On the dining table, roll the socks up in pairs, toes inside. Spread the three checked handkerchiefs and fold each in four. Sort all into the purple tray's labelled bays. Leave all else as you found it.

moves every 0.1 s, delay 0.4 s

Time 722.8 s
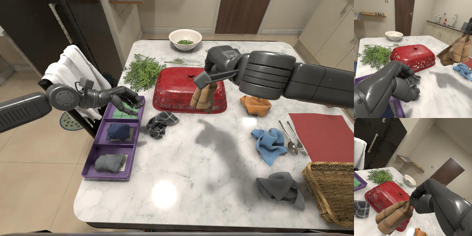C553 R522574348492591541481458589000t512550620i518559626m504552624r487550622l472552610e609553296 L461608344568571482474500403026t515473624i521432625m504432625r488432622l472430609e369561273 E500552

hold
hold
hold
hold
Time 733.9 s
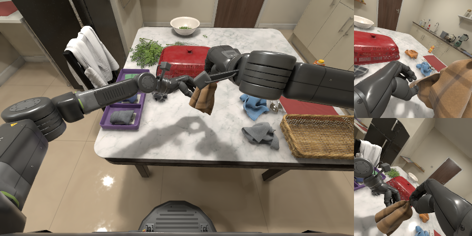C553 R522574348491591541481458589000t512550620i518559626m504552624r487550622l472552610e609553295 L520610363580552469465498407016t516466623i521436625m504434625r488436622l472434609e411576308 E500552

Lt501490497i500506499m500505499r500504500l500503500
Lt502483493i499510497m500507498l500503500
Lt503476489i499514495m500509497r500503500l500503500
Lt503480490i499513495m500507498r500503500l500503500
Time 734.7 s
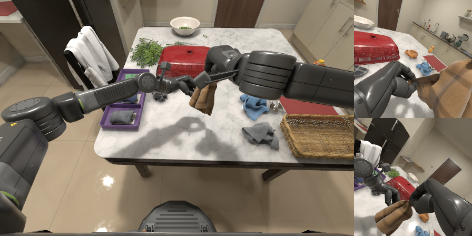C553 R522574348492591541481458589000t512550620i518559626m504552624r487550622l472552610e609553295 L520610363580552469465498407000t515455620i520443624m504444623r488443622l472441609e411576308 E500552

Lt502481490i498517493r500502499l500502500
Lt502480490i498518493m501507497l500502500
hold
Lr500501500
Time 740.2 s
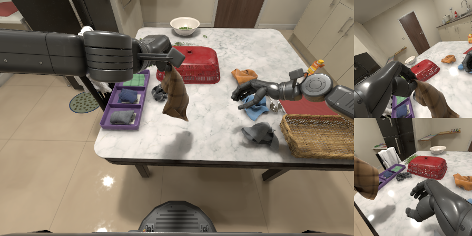C553 R555607351431571483476500597036t515522624i521572625m504572625r487573622l472575609e628564266 L492567348525590535481540411000t516454621i522442625m504447624r488449621l472447609e395528301 E500552

hold
hold
hold
hold
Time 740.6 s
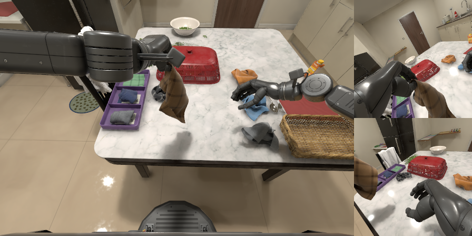C553 R555607351431571483476500597036t515522624i521572625m504572625r487573622l472575609e628564266 L492567348525590535481540411000t516454621i522442625m504447624r488449621l472447609e395528301 E500552

hold
hold
hold
hold
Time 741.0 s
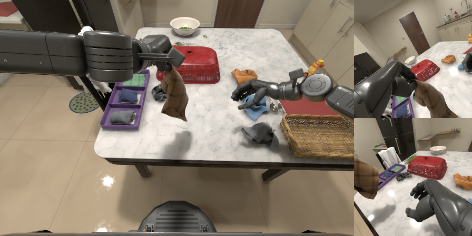C553 R555607351431571483476500597036t515522624i521572625m504572625r487573622l472575609e628564266 L492567348525590535481541411000t516454621i522442625m504447624r488449621l472447609e395528301 E500552

hold
hold
hold
hold
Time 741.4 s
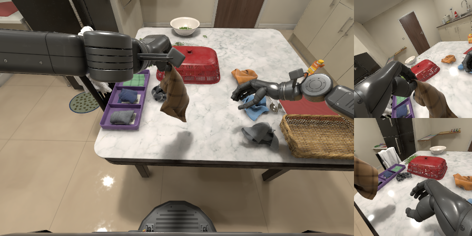C553 R555607351431571483476500597036t515522624i521572625m504572625r487573622l472575609e628564266 L492567348525590535481541411000t516454621i522442625m504447624r488449621l472447609e395528301 E500552

hold
R496500496504502503500 L499497499501498500500
R493501492507504506500 L499495499501496500500
R492502489509504507500 L500493499500494500500
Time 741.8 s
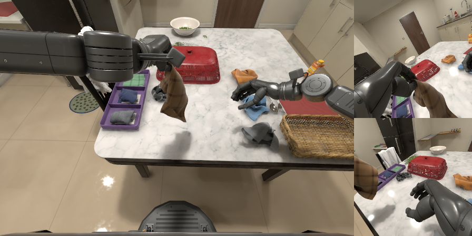C553 R555607351431571483476500597036t515522624i521572625m504572625r487573622l472575609e628564266 L492567348525590535481540411000t516454621i522442625m504447624r488449621l472447609e395528301 E500552

R492502489509504507500 L499493499500494500500
R492502490510504507500 L499494499500494500500
R490502491510505508500t500499500i500501500m500501500r500501500l500501500 L499494499500494500500
R490502491509505508500 L499494500500495500500
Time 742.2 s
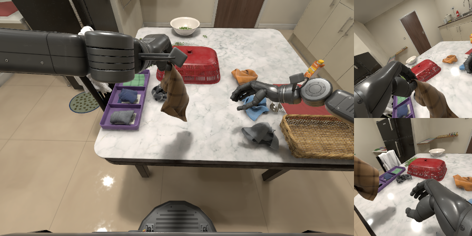C553 R554607350428568489479494598036t515522624i521572625m504572625r487573622l472575609e629565263 L492566348524590537483541410000t516454621i522442625m504447624r488449621l472447609e396527302 E500552

R490502491509504508500 L499494500500495500500
R489502492509504507500 L499495500500494500500
R489502492509504507500 L499495499500494500500
R489502493509504507500e486544477 L499495499500494500500
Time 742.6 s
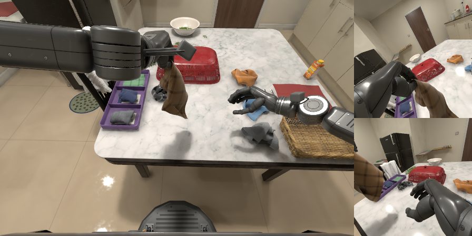C553 R550608347421561502486479597036t515521624i521573625m504573625r487573622l472575609e630568257 L492564349521590538491541409000t516454621i522442625m504447624r488449621l472447609e400525303 E500552

R490503493510504508500t500499500 L499495500500494500500
R490503493510504508500 L499495500500494500500
R489502494509505507500e470547475 L499495500500495500500
R489501495509505507500e466545477 L499496499500495500500
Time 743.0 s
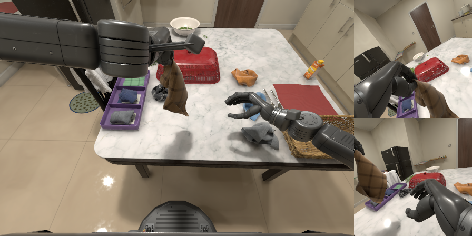C553 R546609344415550516496464593037t515521624i521573625m504573625r487574622l472576609e626583248 L492562349518590540499541409000t516454621i522442625m504447624r488449621l472447609e404523305 E500552

R488501495509504508500i500501500m500501500r500501500l500501500e462542479 L499496499501494500500
R488502496509504508500e460539482 L500496500501494500500
R488501497510504507500t500499500 L500496501500494500500
R488501498509504507500 L499497500500495500500e508494501
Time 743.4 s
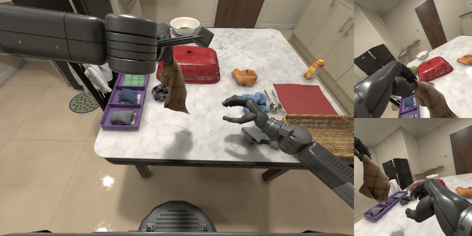C553 R542609342412538528507452587038t515520624i521573625m504573625r487574622l472576609e614603237 L492560349515590541506541409000t516454621i522442625m504447624r488449621l472447609e407521306 E500552

R488501498508504507500m500501500l500501500 L499496500500496500500
R487501498508504506500 L499496500500497500500
R486501498508504506500i500501500r500501500 L499497500500497500500
R486500499508504506500 L499497500500497500500
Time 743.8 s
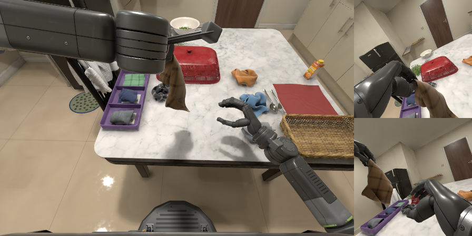C553 R538609341410526536516443581039t515520624i521574625m504574625r487575622l472577609e602614232 L492559349511590542513541410000t516454621i522442625m504447624r488449621l472447609e410519307 E500552

R486501499508503507500t500499500 L500497500500497500500
R486501499508503507500 L500497500500497500500
R486501498508504506500l501501500 L500497500500497500500
R486500498508504506500 L500496500500497500500
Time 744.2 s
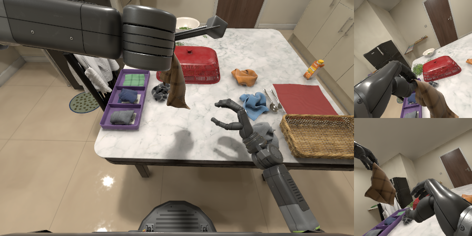C553 R533610341411513544526436572040t515519624i521575625m504575625r487575622l472577609e584624228 L492557349509590543517541410000t516454621i522442625m504447624r488449621l472447609e413518307 E500552

R485500499508503506500t500499500i500501500m500501500r500501500l500501500 L500496500500497500500
R485500500508503506500e469503504 L499497500500497500500
R485500500508504506500e474501505 L500498500500497500500
R485500499508504507500e479500505 L500498500500497500500
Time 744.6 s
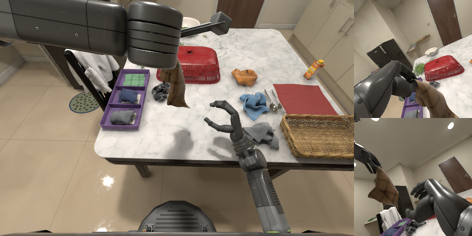C553 R528610341413499549536431563041t515519624i521575625m504575625r487576622l472578609e566629227 L492557349507590543521541411000t516454621i522442625m504447624r488449621l472447609e415517307 E500552

R486500499507503506500e484500506 L500497500500497500500
R491500500505502504500e490500505
L500499500500499500500
hold
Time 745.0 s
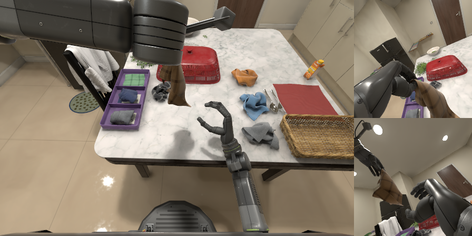C553 R522610340417484553546427551043t514518624i521576625m504576625r487577622l472578609e551630229 L492555349505590544525541412000t516454621i522442625m504447624r488449621l472447609e417516308 E500552

hold
hold
R500500500
R501501500 L501499500
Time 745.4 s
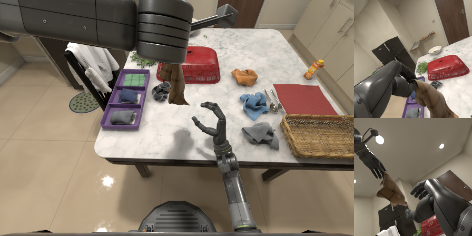C553 R519609340419477554551427545043t514518624i521576625m504576625r487577622l472578609e548631230 L492555350504590544527541413000t517454621i522442625m504447624r488449621l472447609e418516308 E500552

hold
L501499500
hold
R500499500
hold
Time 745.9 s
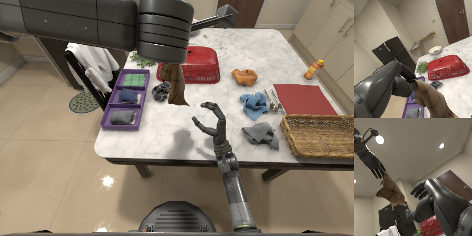C553 R519610340419477554551427546043t514518624i521576625m504576625r487577622l472578609e548631230 L492555350504590544528541413000t517454621i522442625m504447624r488449621l472447609e418516308 E500552

hold
hold
hold
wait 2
R495497504t501502500i500499500m500499500r500499500l500499500e503501504
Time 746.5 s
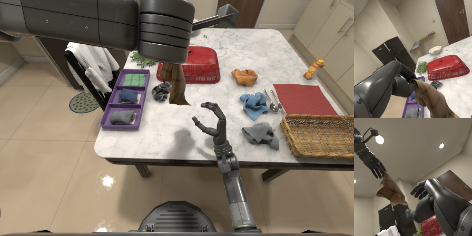C553 R519610341419477554551427546043t514518624i521576625m504576625r487577622l472578609e548631230 L492555350504590544527541413000t517454621i522442625m504447624r488449621l472447609e418516308 E500552

R489495507t501506500i500497500m500498500r500498500l500498500e506501507
R486494509t500501500i500499500m500499500e506501510
R486495509t500507500i500496500m500497500r500497500l500498500e504500510
R486495509t500500501i500498500m500498500e500500510
R487495509t500504500i500498500r500498500l500497500e499500510
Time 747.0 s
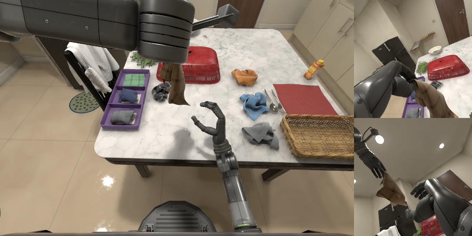C553 R517609342419477554551427546042t515519624i521576625m504576625r487576622l472578609e549631231 L492555350504590544527541413000t517454621i522442625m504447624r488449621l472447609e418516308 E500552

R487495508t500499500i500499500m500498500l500498500e498500509
R488494508t500499500e499500509
R492496505
hold
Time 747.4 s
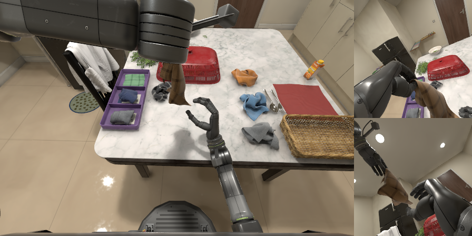C553 R511607346419477554551427546034t515523624i521572625m504573625r487573622l472575609e550631236 L492555350504590544527541413000t517454621i522442625m504447624r488449621l472447609e418516308 E500552

R499499499
hold
hold
hold
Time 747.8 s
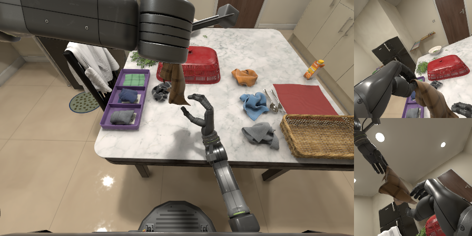C553 R508606348419477554551427546033t515523624i521571625m504571625r487572622l472574609e550631238 L492555350504590543527541413000t517454621i522442625m504447624r488449621l472447609e419516308 E500552

Rt500503500i500498500m500497500r500497500l500497500
Ri500499500m500499500r500496500
Rt501512497i500495499m500497499
Rt500501500i500501500m500499500
Rt500506499i500497500m500498500r500496500l501496500
Rt499497502i500500501r500497500l501497500
Rt500500501i500496500m500496500l500497500
Rt500502500i500498500m500498500
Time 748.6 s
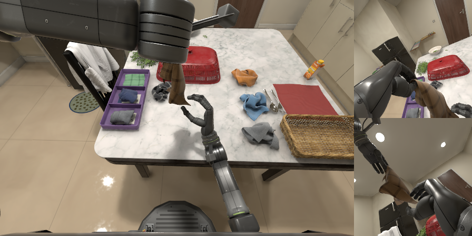C553 R508606348419477554551427546027t515527624i521569625m504569625r487569622l472571609e550631238 L492555350504590544527541413000t517454621i522442625m504447624r488449621l472447609e418516308 E500552

Rt501515496i500492498m500496499
Rt500502499i500499500m500499500
Rt500498501i500500501m500498501r500497500l500497500
Rt500495502i500503501m500501501r500495500l500495500
Rt501507498i500496499m500498499r500495500l500495500
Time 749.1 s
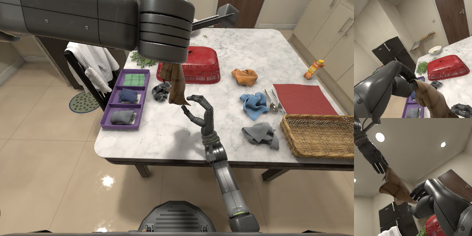C553 R508606348419477554551427546019t515531624i521566625m504565625r487566622l472568609e550631238 L492555350504590544527541413000t517454621i522442625m504447624r488449621l472447609e418516308 E500552

Rt500501500i500498500m500499500r500498500l500498500
Rt500507498i500495499m500497499r500497500l501497500
Rt499497501i500500501m500499500
Rt500498501i500498500m500498500
